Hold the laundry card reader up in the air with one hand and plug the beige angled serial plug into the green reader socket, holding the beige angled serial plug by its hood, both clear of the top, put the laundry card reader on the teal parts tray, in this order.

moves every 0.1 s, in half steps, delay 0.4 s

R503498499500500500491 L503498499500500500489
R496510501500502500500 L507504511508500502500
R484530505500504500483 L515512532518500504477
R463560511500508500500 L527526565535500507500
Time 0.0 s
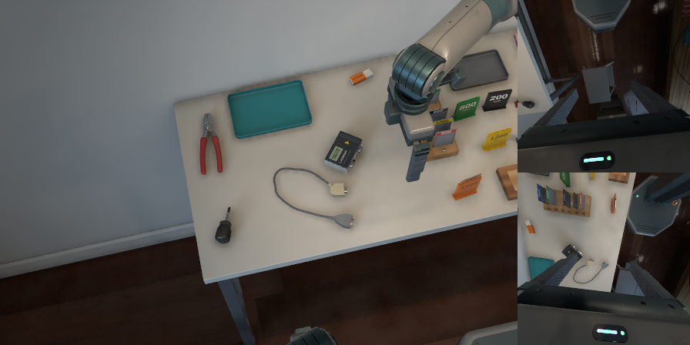C561 R550802421500600500517500401128e614749476 L498806305500600500517500402128e547748235

R445586516500510500482 L536536596552500508478
R437598520500512500500 L543540608560500511500
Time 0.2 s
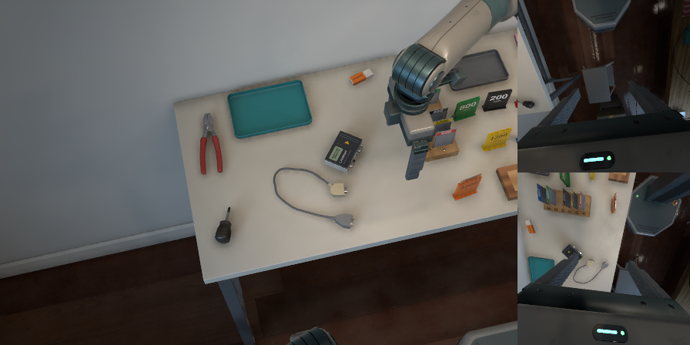C561 R550803422500600500517500401105e613749476 L499807306500600502517502402102e547748235

R439596520501512503500 L542538606560500509500
R444588518501512503482e463538499 L540532599556500510477
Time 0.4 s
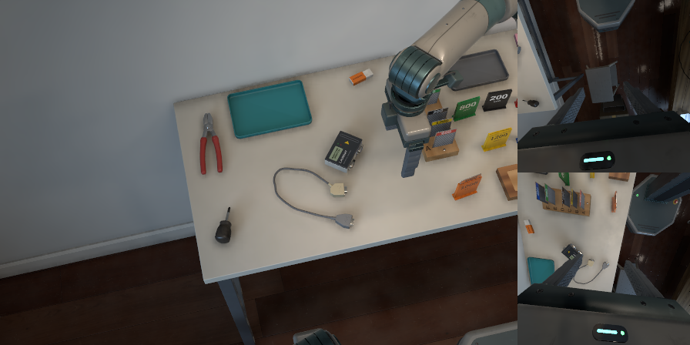C561 R547806422500600500515500401102e612751476 L500808310498600509517509402094e547751232

R446586516501512503500e465492491 L540530597554500509500
R446586518501512503500e462450481 L540528597554500509500
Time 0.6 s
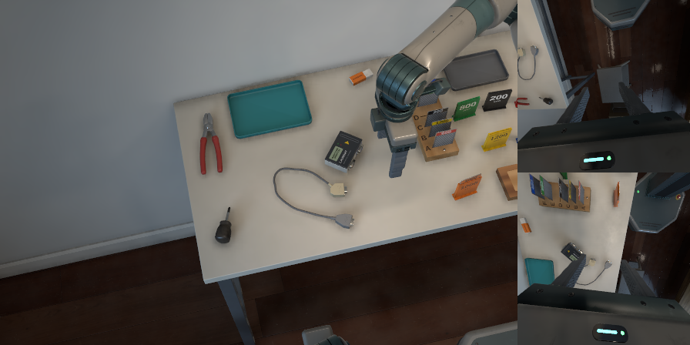C561 R542815424501600500512499401084e608756477 L503812319495597525517525405072e546758228

R444588518501512503486e450430471 L542530599558500510478
R440592516501510503500e438448470 L544532606562500509500
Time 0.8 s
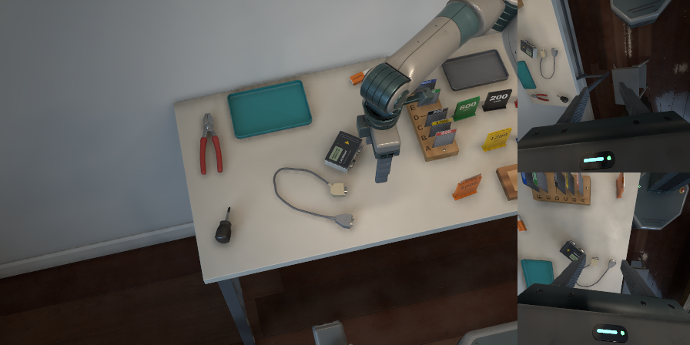C561 R537823426501600500508500400066e604760477 L506816328492591540516541410049e546765224

R445594516501510503500e435474473 L549534616568502511500
R458588512e445496480 L551534622572502512500
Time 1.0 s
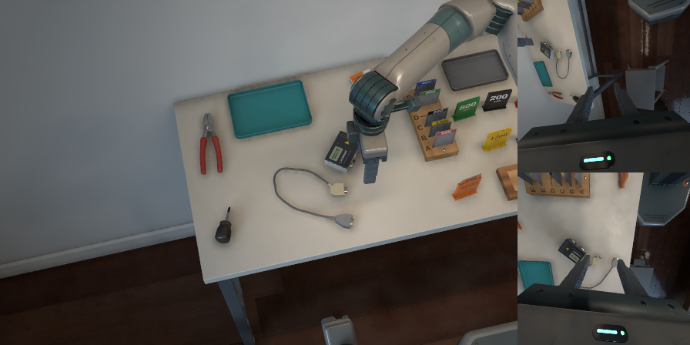C561 R532830427501600500505500400066e602757475 L510818336490584553515554417049e547773221

R477574507499504504500e462506488 L553534622574500513500
R491556501499502504500e471510491 L556532619574500513500
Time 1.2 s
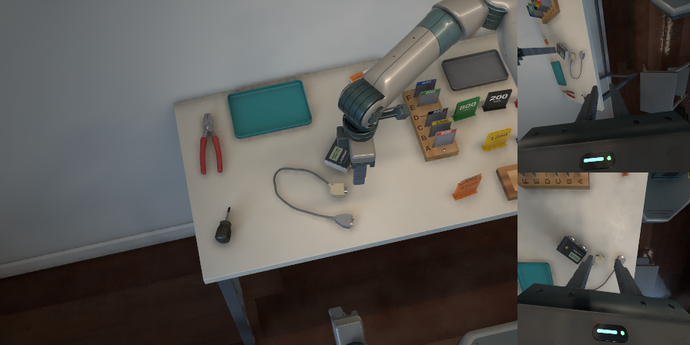C561 R527838429501600500501500400052e597751473 L513821345488573567513568428027e547783220

R499536497499502504497 L556528614572500512500
R501518498 L551526603565500513500
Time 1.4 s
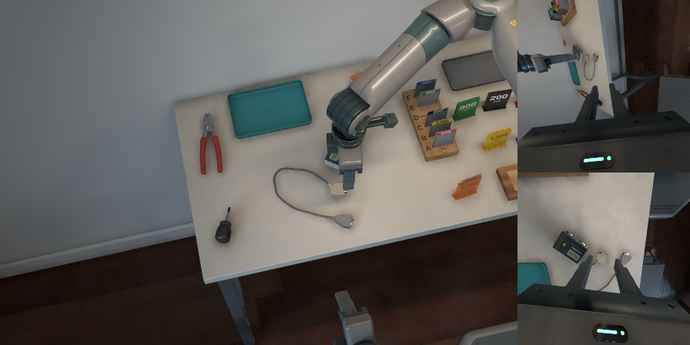C561 R522848431501600501499501400052e591750471 L518825358486554583509584447027e549797220

L543524587556498510500
R503500499 L532518565542498507500
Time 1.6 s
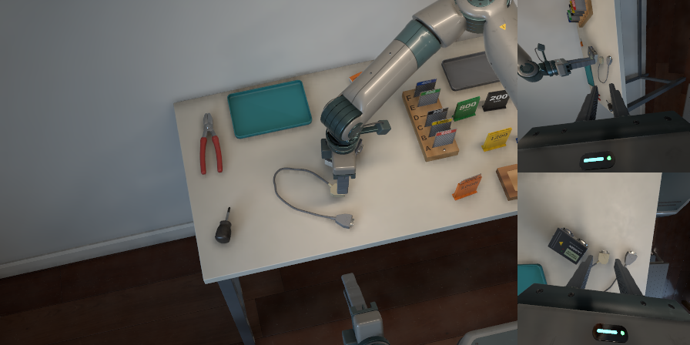C561 R521852431501600500498500400052e589751470 L521827366484540590507592461027e553813223

L523512541528498505500
L513504519516500503500
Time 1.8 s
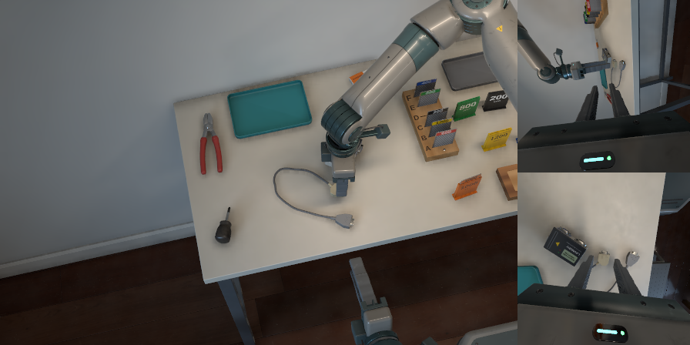C561 R521855431500600500498500400049e589752470 L526830377484517597503599484027e559828229

L506502506
hold
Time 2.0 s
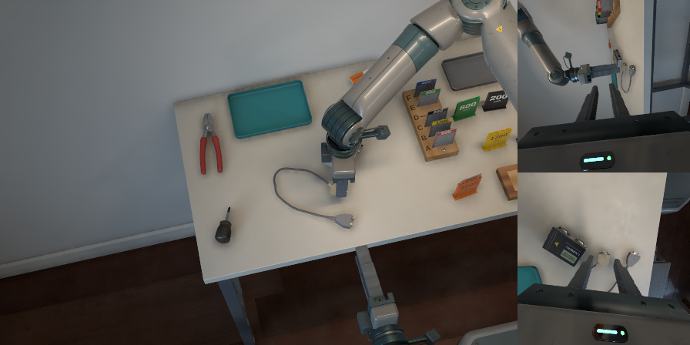C561 R521855431500600500498500400049e589752470 L528832382483507598502600493027e563838234

hold
hold
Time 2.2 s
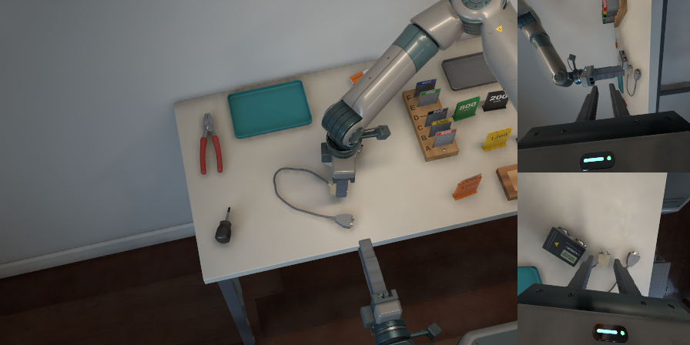C561 R521855431500600500498500400049e589752470 L529833384483501598500600499027e565840236

hold
hold
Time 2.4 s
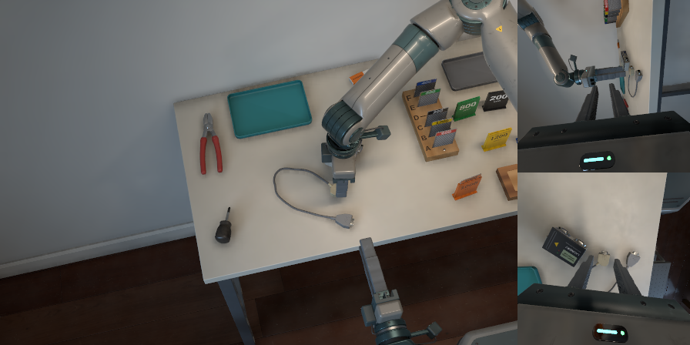C561 R521855431500600500498500400049e589752470 L529833384483500599500600500027e564839236

R503496497 L505496497
R503494497 L505494497
hold
L505496497
hold
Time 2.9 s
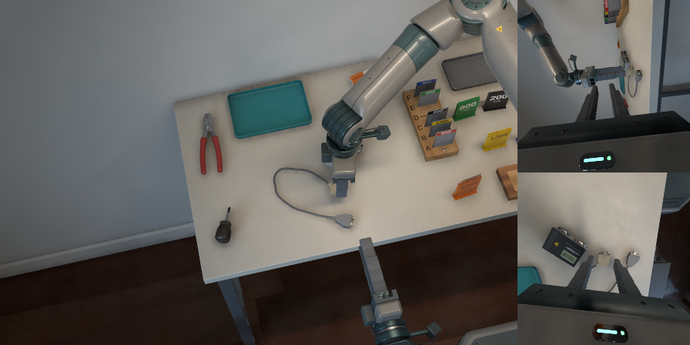C561 R521855431500600500498500400049e589752470 L529833385483500599500600500027e564839236

hold
R503500499
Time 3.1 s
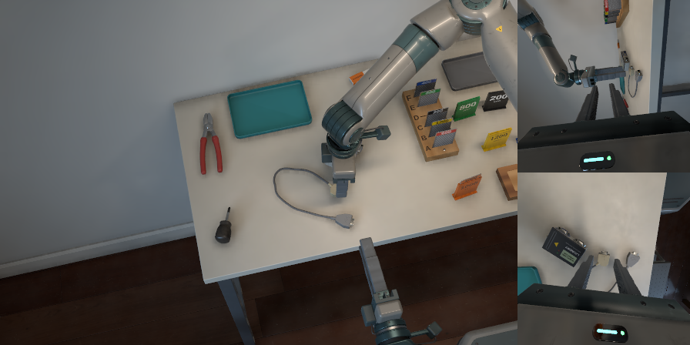C561 R521855430500600500498500400049e589752470 L530832384483500599500600500027e564840236

R503518499500498500500
R500538500
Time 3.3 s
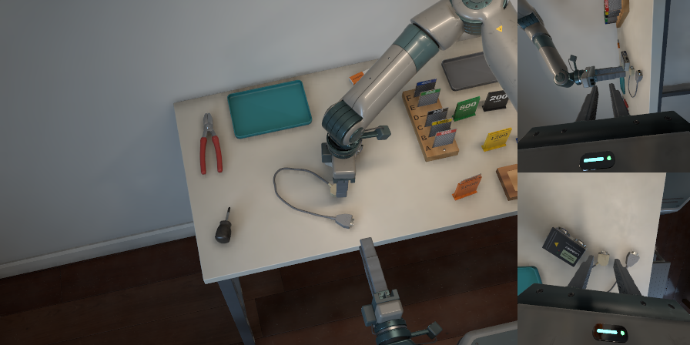C561 R521855430500600500498500400049e589752470 L530832384483500599500600500027e564840236

R500548500
R500544500
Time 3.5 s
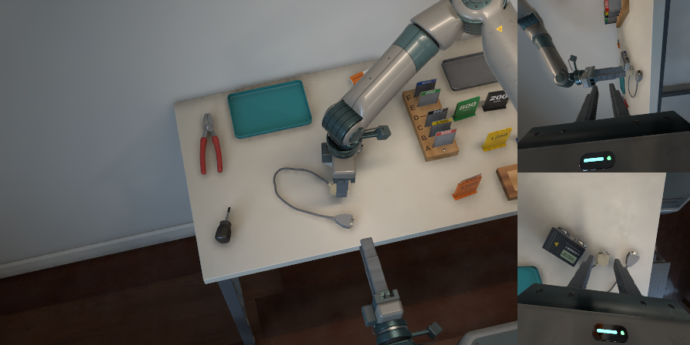C561 R521855430500600500498500400049e589752470 L530832384483500599500600500027e565840236

R503530499
R503520499
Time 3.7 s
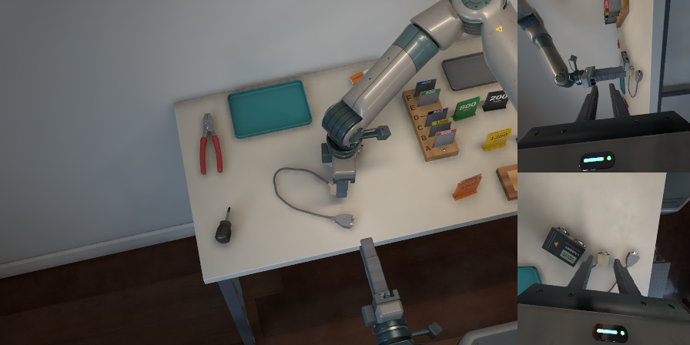C561 R521856430500600500498500400049e587752470 L530832384483500599500600500027e565840236

R503508499500500500500
R503502499
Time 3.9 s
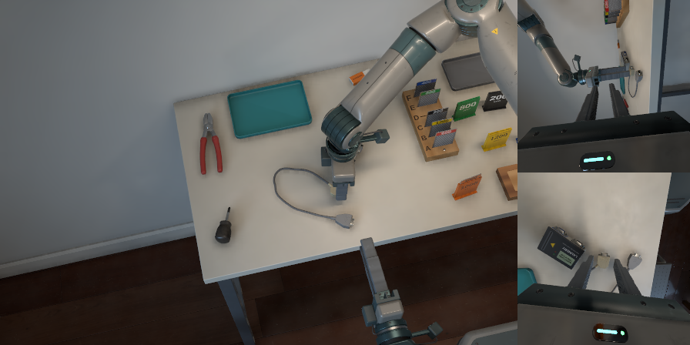C561 R521861431500600500498500400049e585753469 L530832384483500599500600500027e565840236

hold
hold
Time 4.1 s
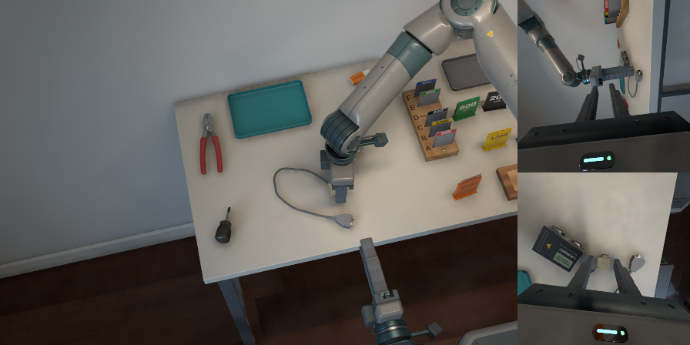C561 R521864431500600500498500400049e584753469 L530832384483500599500600500027e565840236

R503498499500500500460
R503498499500500500460
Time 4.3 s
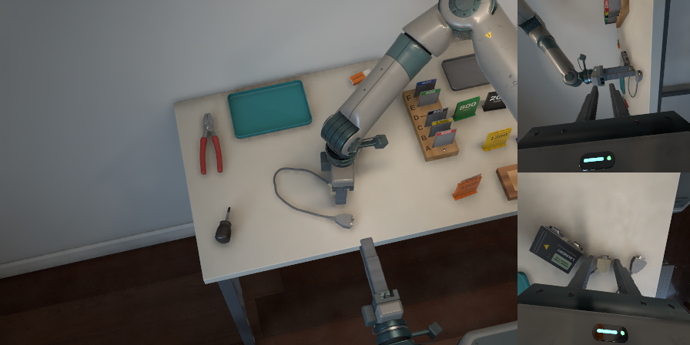C561 R521865431500600500499500400049e584753468 L530832384483500599500600500027e565840236

R503498499502500501460
R503498499502500501490
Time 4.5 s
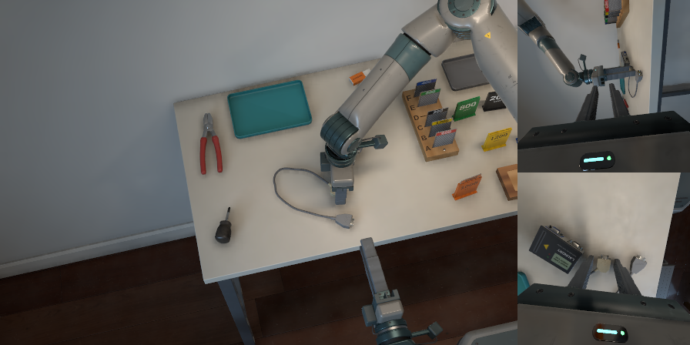C561 R521865431500600500498500400049e584753468 L530832384483500599500600500027e565840236

R503486497500500500490
R503468497500500500490
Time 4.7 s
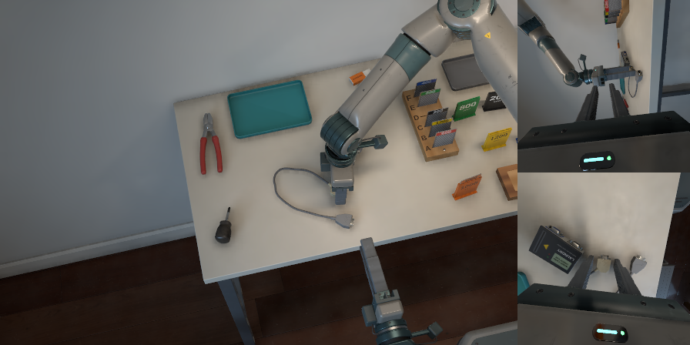C561 R521865431500600500498500400030e584753468 L530832384483500599500600500027e565840236

R502442494500498500500
R502418492500496500500
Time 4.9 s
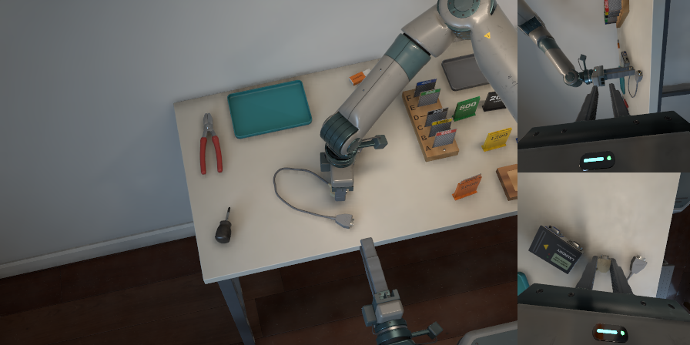C561 R521865431500600500499500400030e583753468 L530832384483500599500600500027e565840236

R504412489500486500500
R504420487500474500500
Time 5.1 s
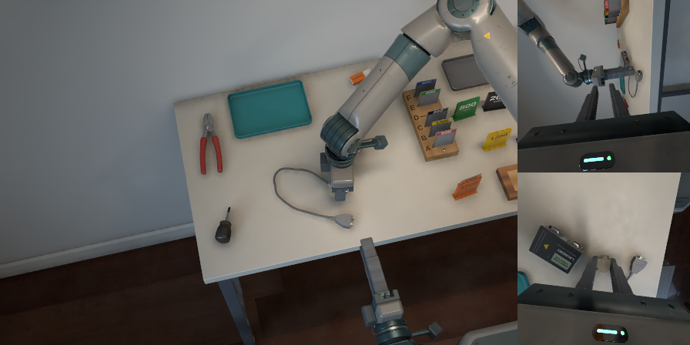C561 R521864430500600500499500400030e584753468 L530832384483500599500600500027e565840236

R505440485500460500500
R506458483501448498500
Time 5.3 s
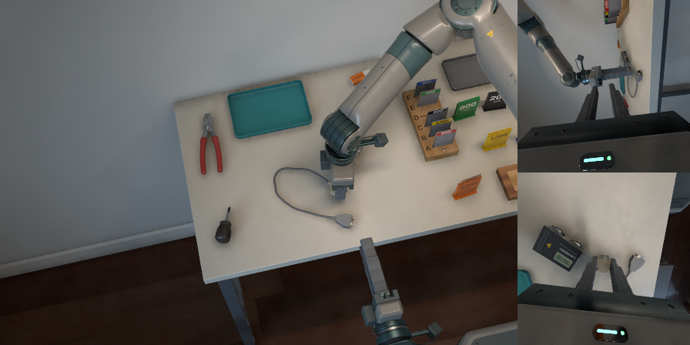C561 R521859430500600500499500400030e586751469 L530832384483500599500600500027e564840236

R506470483501440498500
R506476481500434500500
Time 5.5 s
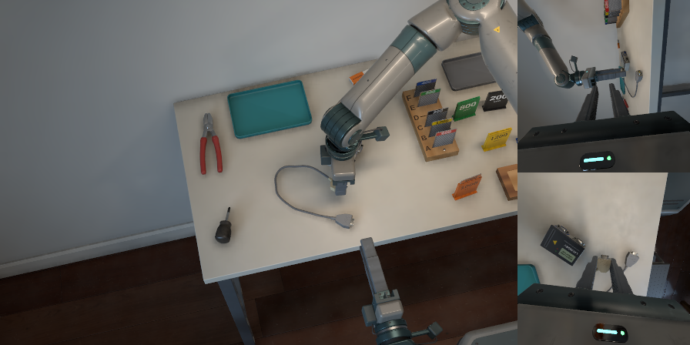C561 R521852429500600500503500400030e589750470 L530832384483500599500600500027e564840236

R507478479500432500500
R509478480500432500500
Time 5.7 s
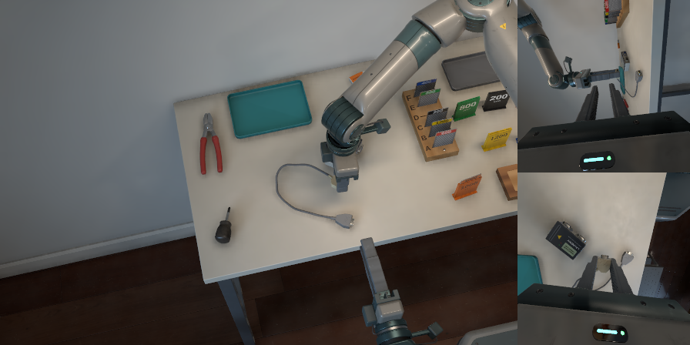C561 R521847428500600500515500401030e589748469 L530832384483500599500600500027e564840236

R509478480500434500500
R509480480500434500500
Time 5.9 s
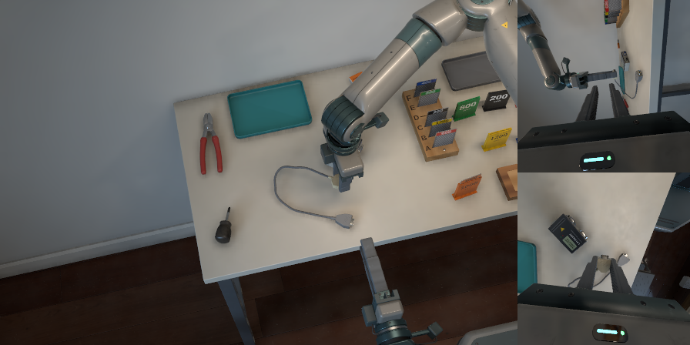C561 R521845427501600500533500406030e589748469 L530832384483500599500600500027e564840236

R506480481500432500500
R506480481500432500500
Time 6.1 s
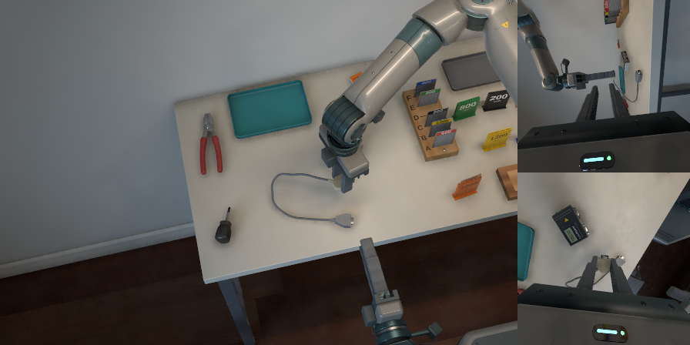C561 R522843425500600500552500414030e589747469 L530832384483500599500600500027e564840236

R506478481500432500500 L501498504
R508478482500432500500 L499498516
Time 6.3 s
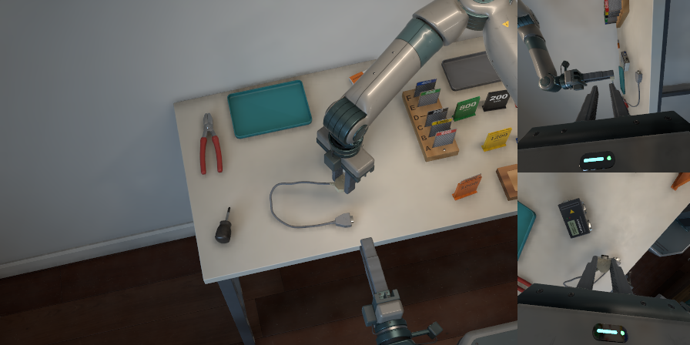C561 R522841423501600500567500426030e589747469 L530832384483500599500600500027e565840236

R508480482500432500500 L498498533
R508480482500432500500 L494498551
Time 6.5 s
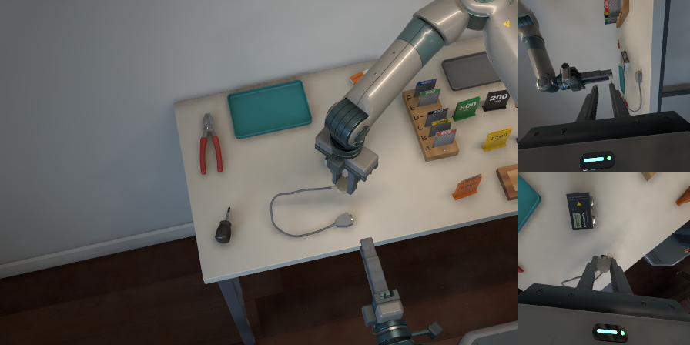C561 R523840421501600500584500445030e588746468 L530832384483500599500600500027e565840236

R506480481498436499500e494502498 L492498558
R506482481498442499500 L490498558499498502500
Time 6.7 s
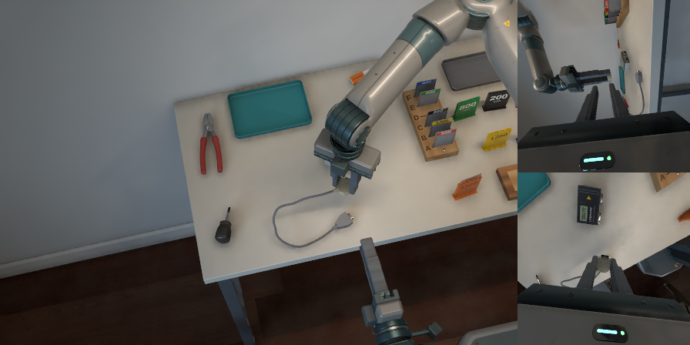C561 R523838420501600500591500458030e588745468 L530832385483500599500600500027e564840237

R507484485498452499500 L493498548
R506488489499466502500 L497498535
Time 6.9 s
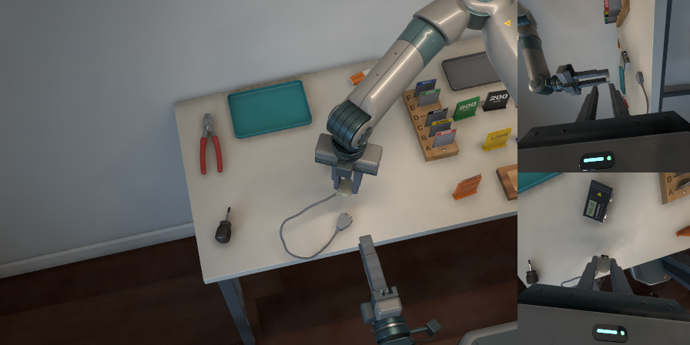C561 R523837419500600501597500478030e588745468 L529832388483500599500600500027e563840241

R504490493499478502500 L498498518
R504494495 L500498506
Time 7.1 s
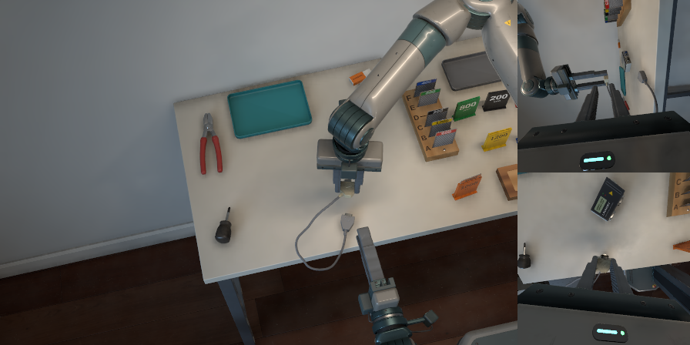C561 R524835417501600500600499497030e588745468 L528832393483500599500600500027e562839246

hold
hold
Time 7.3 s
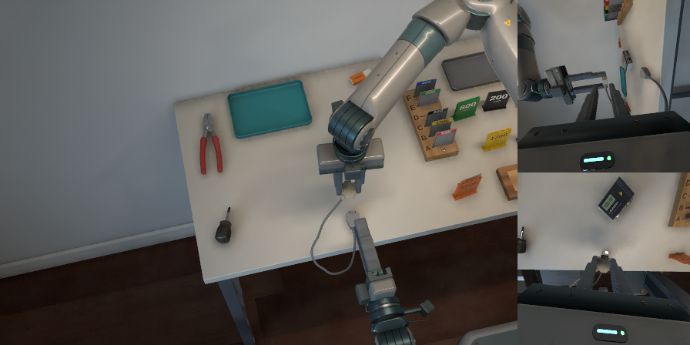C561 R524834416501600500599499511030e588745468 L527832398483500598500600500027e562840250

hold
hold
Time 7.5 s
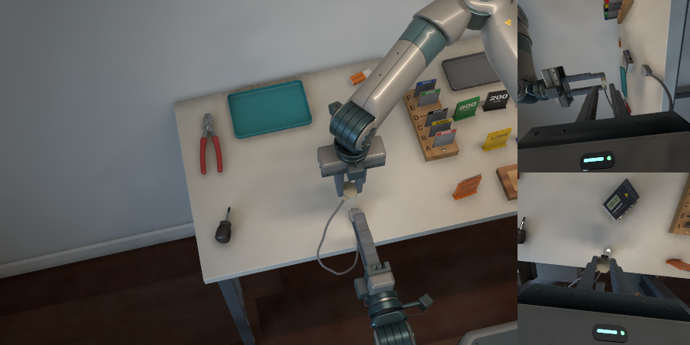C561 R524834416500600500599500517030e588745468 L527833399482500598500600500027e562840251

hold
hold
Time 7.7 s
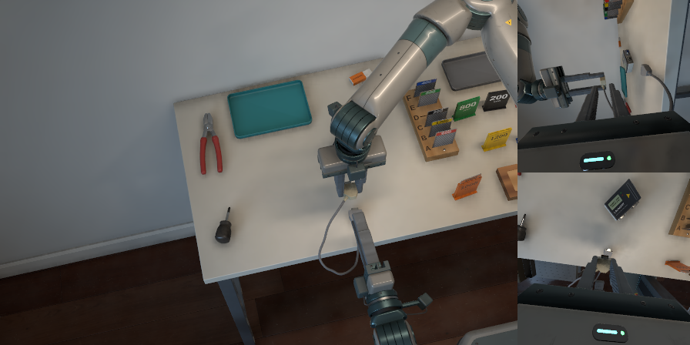C561 R524834416500600500598500518030e588745468 L527833399482500598500600500027e563840251

L500496515
L497494535498502499500
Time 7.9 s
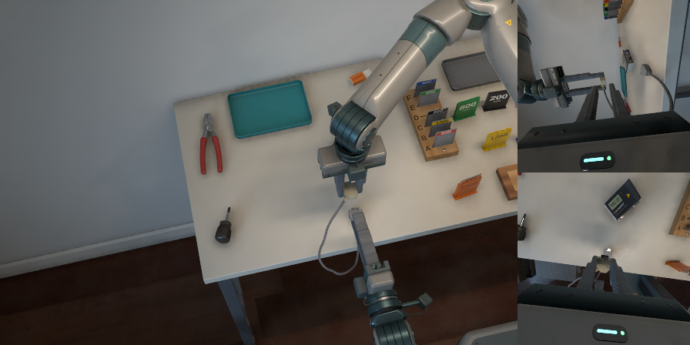C561 R524834416500600500598500518030e588745468 L527833399482500598500600500027e563840251

L495494555
L492494563496502499500
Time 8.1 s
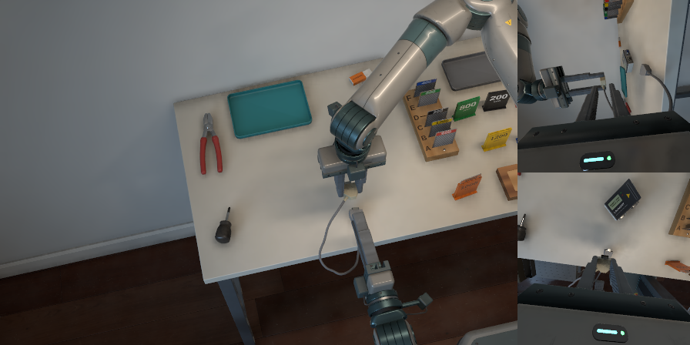C561 R524834416500600500598500518030e588745468 L527833399482500598500600500027e563840251

L494496559
L494496546
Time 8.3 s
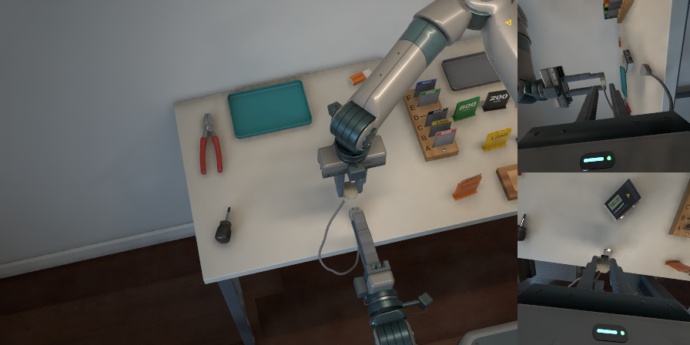C561 R524834416500600500598500517030e588745468 L527832400482500598500600500027e562839254

L495498536
L497498528
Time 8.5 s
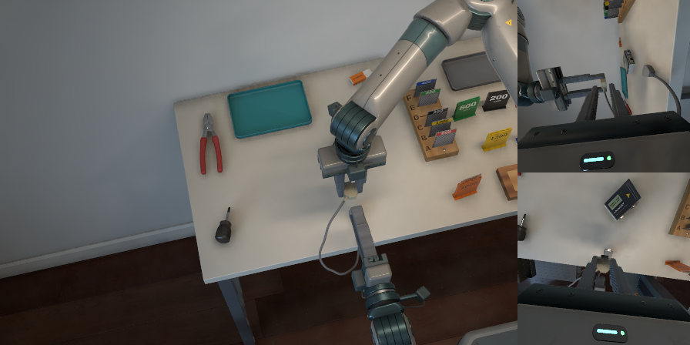C561 R524834416500600500598500517030e588745468 L526832406483501599500600499027e560836258

L500498521
L500498513
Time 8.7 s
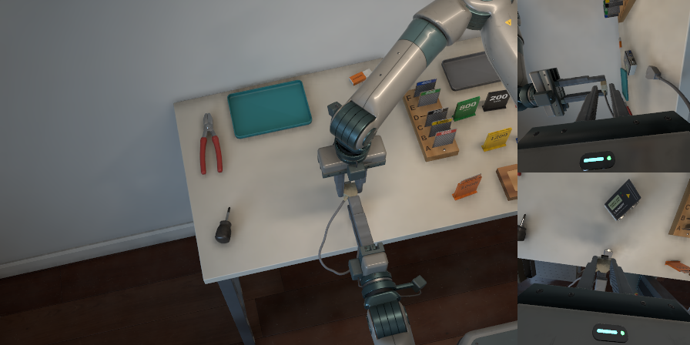C561 R524834416500600500598500517030e588745468 L525832411484502599500600498027e558833263

hold
L504496501
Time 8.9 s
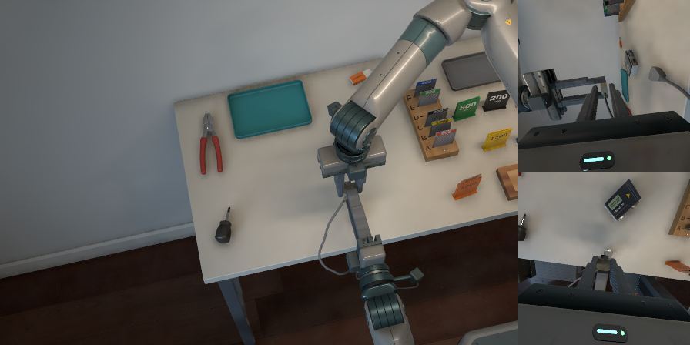C561 R524834416500600500598500517030e588745468 L524832414484502599500600498027e558832266

hold
L504496499500500500473
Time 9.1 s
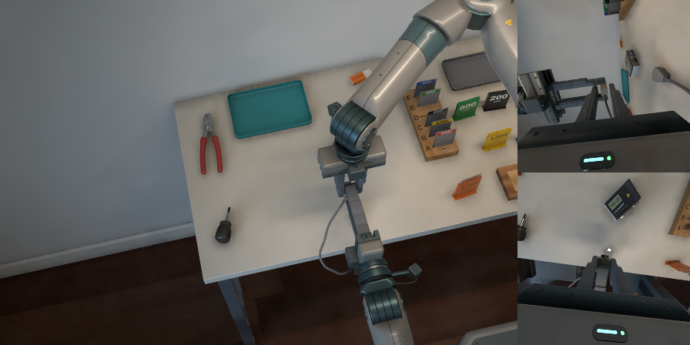C561 R524834416500600500598500517030e588745468 L524832416484502599500600498027e557831267

hold
hold
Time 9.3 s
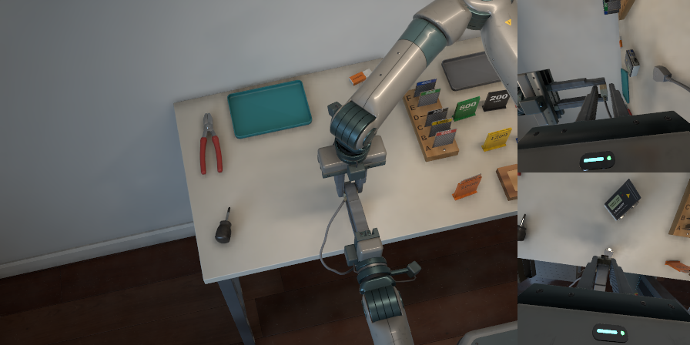C561 R524834416500600500598500517030e588745468 L524832416484502599500600498027e557831267

hold
hold
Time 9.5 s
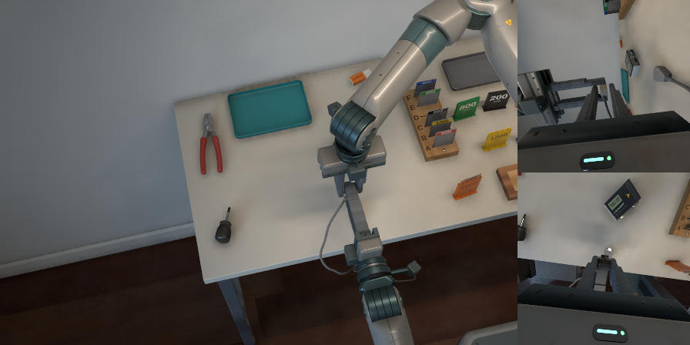C561 R524834416500600500598500517030e588745468 L524832416484502599500600498022e557831268

hold
hold
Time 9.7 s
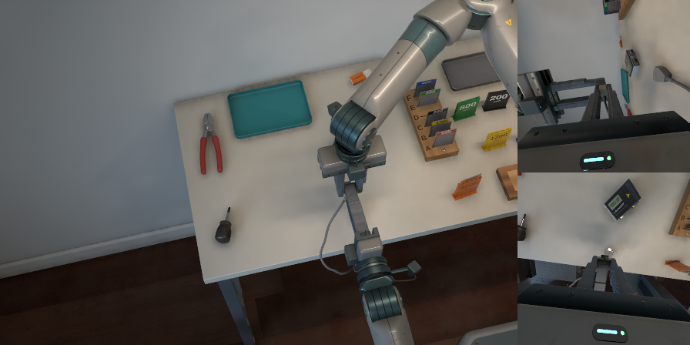C561 R524834416500600500598500517030e588745468 L524832416484502599500600498014e557831268

hold
L504496499
hold
hold
R503498499502500501520
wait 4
